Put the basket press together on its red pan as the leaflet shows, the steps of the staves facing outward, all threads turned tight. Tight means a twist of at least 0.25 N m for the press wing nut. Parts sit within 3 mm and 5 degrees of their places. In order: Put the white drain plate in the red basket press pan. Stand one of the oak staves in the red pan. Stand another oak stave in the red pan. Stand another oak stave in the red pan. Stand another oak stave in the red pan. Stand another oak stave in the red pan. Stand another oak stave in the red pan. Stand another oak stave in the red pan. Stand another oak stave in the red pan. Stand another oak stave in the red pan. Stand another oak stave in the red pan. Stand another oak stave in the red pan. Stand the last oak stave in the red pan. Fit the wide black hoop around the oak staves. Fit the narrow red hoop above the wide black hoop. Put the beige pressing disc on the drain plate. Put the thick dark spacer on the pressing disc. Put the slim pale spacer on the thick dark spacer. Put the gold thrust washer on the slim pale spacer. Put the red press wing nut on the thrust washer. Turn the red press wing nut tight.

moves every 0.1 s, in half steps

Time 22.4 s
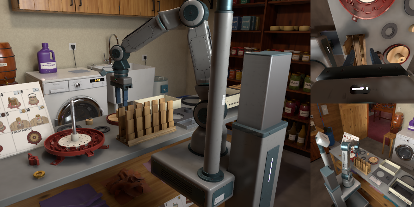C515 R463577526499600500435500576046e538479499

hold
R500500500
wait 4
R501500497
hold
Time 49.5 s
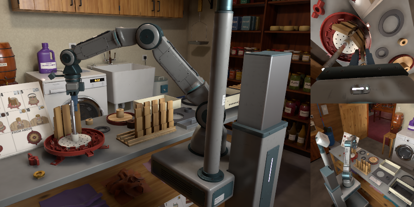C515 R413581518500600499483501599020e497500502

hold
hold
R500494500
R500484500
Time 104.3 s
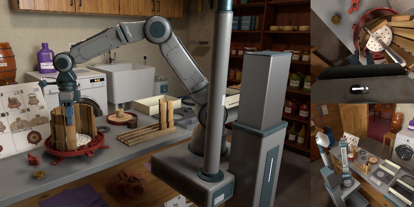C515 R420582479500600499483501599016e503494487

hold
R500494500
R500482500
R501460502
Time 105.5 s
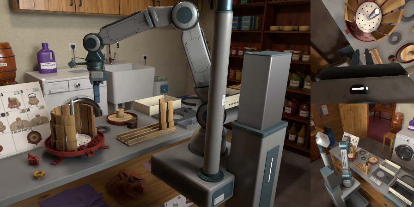C515 R445565498499600499469500595017e530481493

R595508570501484497500
R595506570502484499500
R596506571502484499500
R596506571500486500500
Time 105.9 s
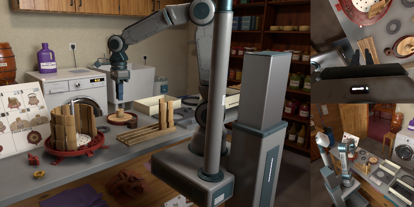C515 R466567513499600500457500590017e546478492

R593508571499486498500
R595508570501484497500
R594508572502484499500
R596506571502484499500
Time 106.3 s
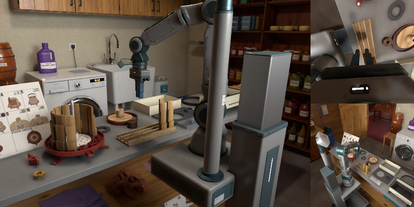C515 R487569529499600499447500585017e558477490

R596506571502484499500
R589510568502484499500e531500498
R583514562499486498500e521500504
R562522547499490498500
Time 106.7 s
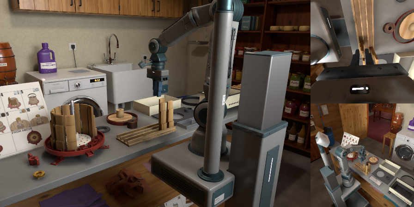C515 R504570542499600500438500579017e565477489

R534532526502494499500
R512530512
R503518505
hold
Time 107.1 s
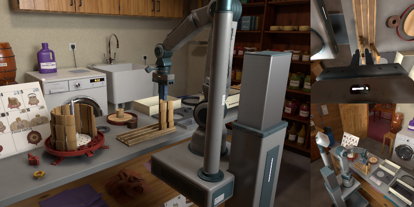C515 R511577548499600500435500576017e564477490

hold
R499500498
hold
hold
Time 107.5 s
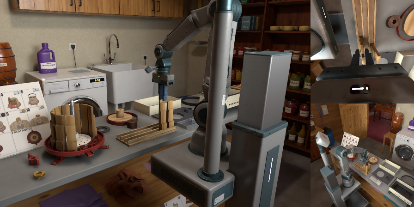C515 R511577548499600500435500576017e564477490

R500512500500500500514
R500526500
R500542500
R500548500
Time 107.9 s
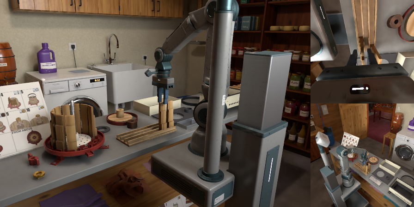C515 R511582548499600500435500576031e561477492

R500538500
R500518500
R500506500500502500500
hold
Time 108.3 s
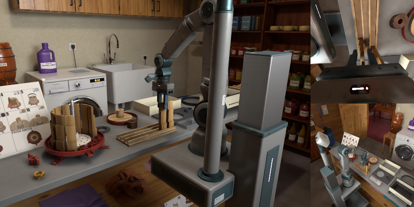C515 R511588548500600500436500577031e557477493

R500500500
hold
R500500500500500500470
hold
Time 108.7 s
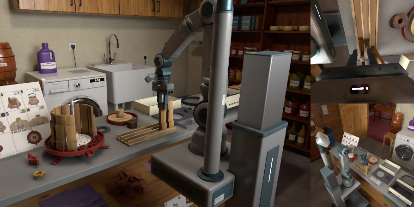C515 R511588548500600500436500577031e557477493

hold
hold
R500498500
R500488500
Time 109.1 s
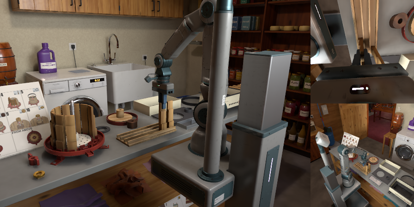C515 R511588548500600500436500577010e557477493

R500472500
R495448496
R486432488
R459440466
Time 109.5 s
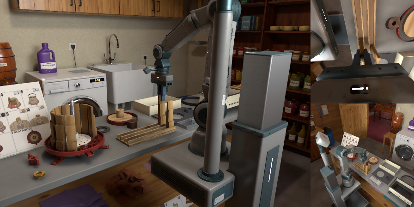C515 R510577547500600500436500577010e563477490

R428458445
R411478432
R409492428
R408498427
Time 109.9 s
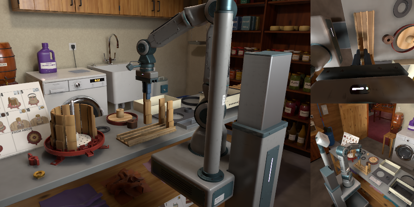C515 R490571531500600500436500577010e560477490

R405498426
R405500426
R406500428
R406498428
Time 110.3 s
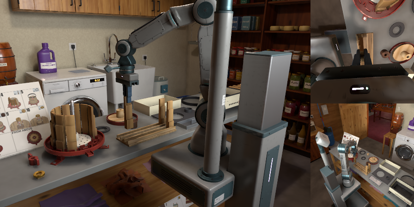C515 R469571514500600500436500577010e549477492

R406498428
R406498428
R406498428
R406498428
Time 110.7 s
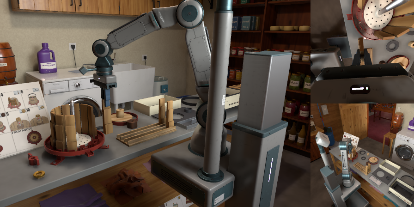C515 R449570498500600500436501577010e533480492

R409500428
R414502433e425528484
R423506441e432528480
R451520460
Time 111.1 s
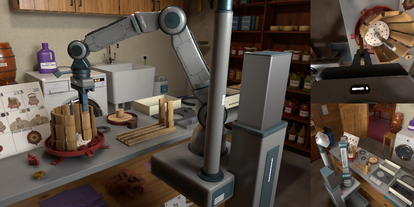C515 R431572484500600499436501577010e516486489

R478532483
R494522497
R499508498
R500502500
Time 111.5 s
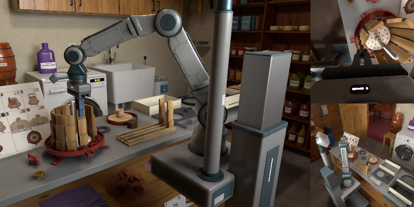C515 R429576483500600499436501577010e512488489

hold
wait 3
R501502502
R501506502
R501508502
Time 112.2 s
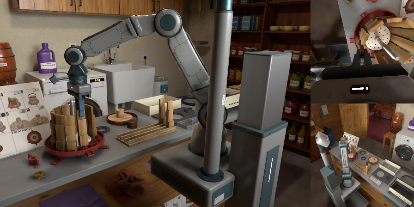C515 R429576483500600499436501577010e512488489

R500508500
R500508500
R500508500
R500508500
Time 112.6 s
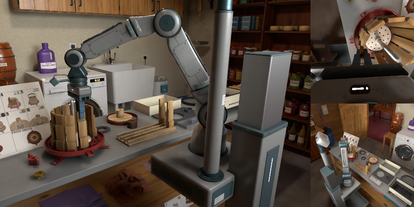C515 R429578483500600499436501577010e512489489

R500508500
R501510502
R501510502
R500508500
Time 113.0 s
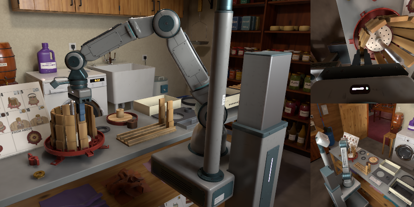C515 R429581483500600499436501577010e511489489

R500506500
hold
hold
R500500500500500500510
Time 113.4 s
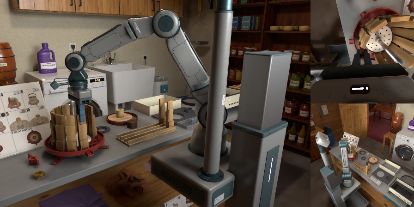C515 R429581483500600499436501577010e511489489

R500500500500500500507
hold
hold
R500498500
R500488500
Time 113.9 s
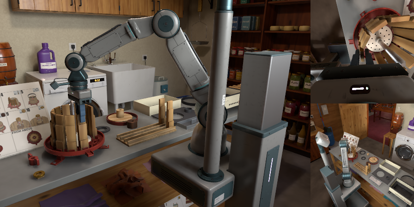C515 R429581483500600499436501577017e511489489

R501472502
R502448503
R510428508
R534432533
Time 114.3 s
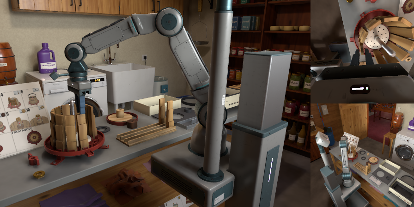C515 R429573484500600499436501577017e514487489

R559450560
R576476578
R584498583
R586506586
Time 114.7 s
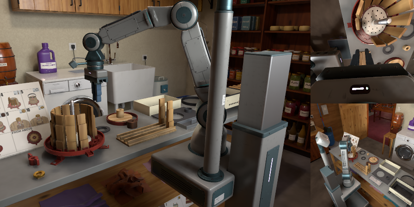C515 R443564497499600499436500577017e530481493

R584506587
R585508585
R585508585
R585506585
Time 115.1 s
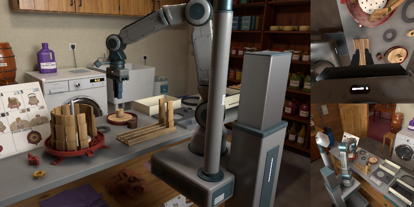C515 R464566518499600499436500577017e543478494

R584506587
R584508587
R585508585
R585506585
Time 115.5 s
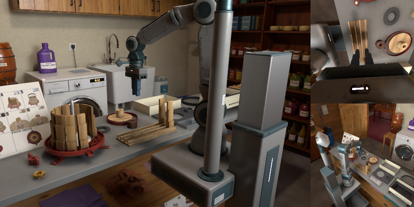C515 R482568537499600499436500577017e551477493

R585506585
R583508586
R583508586
R577510580
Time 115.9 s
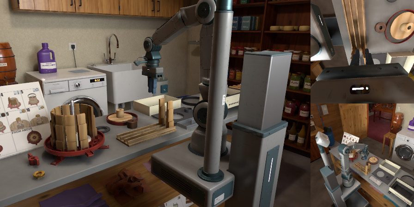C515 R500570556499600499436500577017e554477495

R568516569
R545528545
R520536523
R507526508
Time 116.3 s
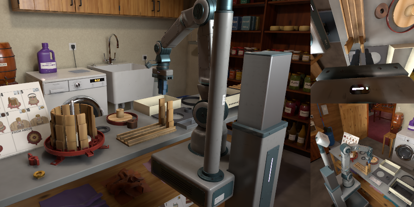C515 R511575567499600499436500577017e551478499

R501510502
hold
hold
R500514500500500500514
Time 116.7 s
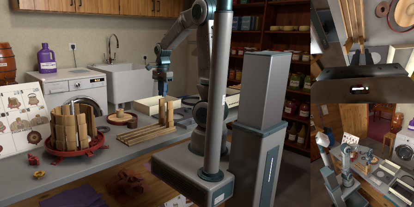C515 R511577567499600500436500577017e550478499

R500528500
R498542501
R500548500
R500536500
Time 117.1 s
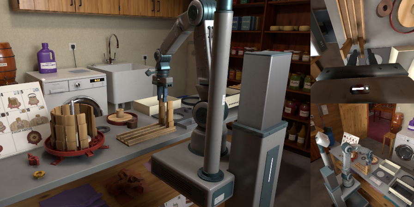C515 R511584567500600500436500577031e547478503

R500518500
hold
R500502500
hold
hold
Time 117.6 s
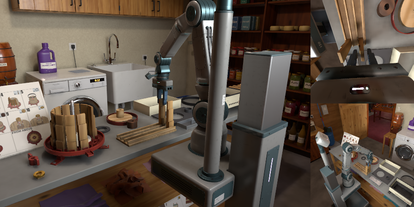C515 R511588567499600500436500577031e545479504

R500500500500500500470
hold
hold
hold
R500498500
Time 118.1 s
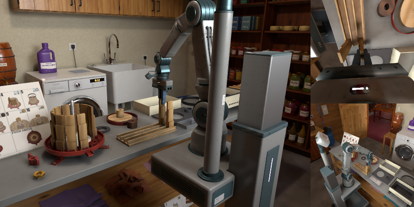C515 R511588567499600500436500577010e545479504

R500488500
R499474498
R490458487500496500500
R475448473500494500500
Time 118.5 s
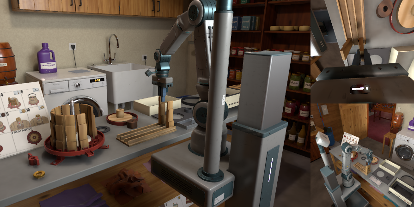C515 R510584567499600500436500577010e548478501

R450460451500490500500
R428480429500486500500
R417492419500484500500
R416492417500484500500
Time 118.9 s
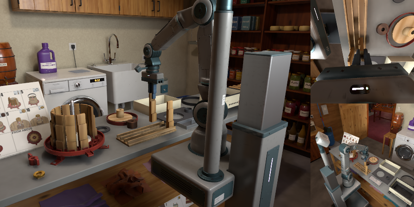C515 R496576552500600500428500569010e551477496

R416492417498484501500
R416492417498484501500
R416492417500484500500
R416492417500484500500
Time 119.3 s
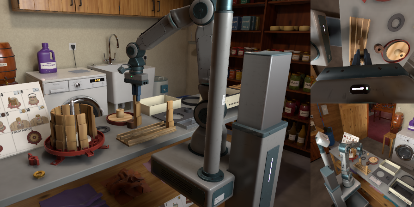C515 R478575534500600500420500560010e547478495

R416492417498484501500
R416492417498482501500
R416490417498482501500e451510492
R416490417500484500500
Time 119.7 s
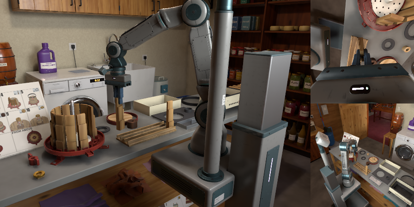C515 R459573515500600500413500549010e537479494

R416492417500484500500
R418492421499484503500
R423494425499484503500
R433500433500486500500
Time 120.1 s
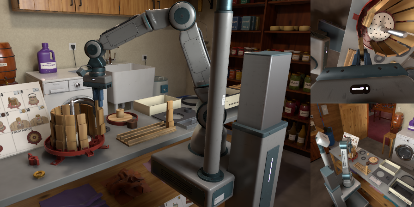C515 R442571497500600500408500538010e525483492

R456518456500492500500
R479530480
R494522494
hold
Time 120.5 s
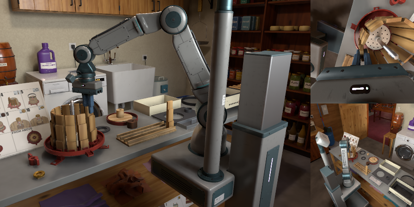C515 R435576491500600500406500535010e518486491

hold
R503500501
hold
hold
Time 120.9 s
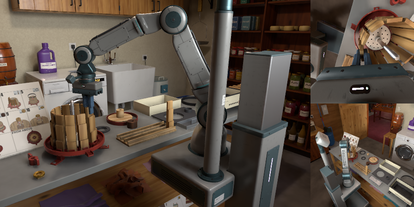C515 R435576491500600500406500535010e518486491

hold
R499502503
R499506503
R501510502
R501510502
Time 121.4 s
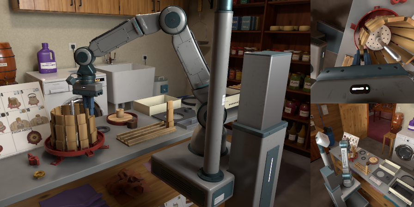C515 R435578491500600500406500535010e517486491

R500510500
R500510500
R500510500
R500510500
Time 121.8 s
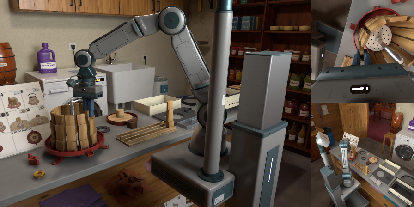C515 R435580491500600500406500535010e516486492

R500510500
R500508500
hold
hold
hold
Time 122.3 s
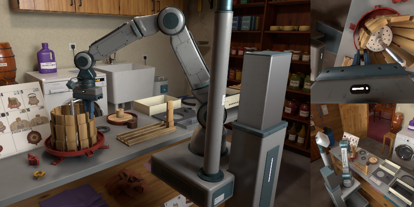C515 R435581491500600500406500535010e516487492

R500500500498498501510
R500500500498498501507
R501500502500500500500
hold
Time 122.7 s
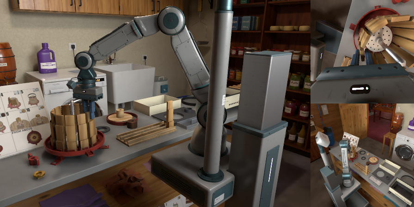C515 R435581492500600499406500534017e516487492

R500494500
R500482500
R500462500
R504440502
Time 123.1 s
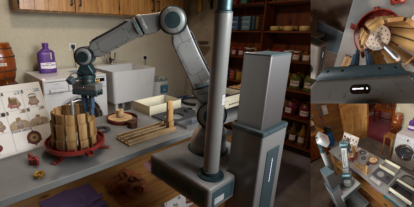C515 R435575492500600499406500534017e517486492

R513430511500508500500
R529438522500522500500
R542458531500542500500
R545482534500562500500
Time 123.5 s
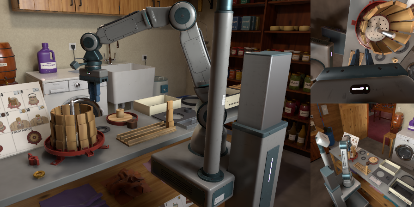C515 R442564497499600499417500555017e526482492

R549498536499574498500
R557504541499580498500
R562504547500580500500
R566504549500580500500
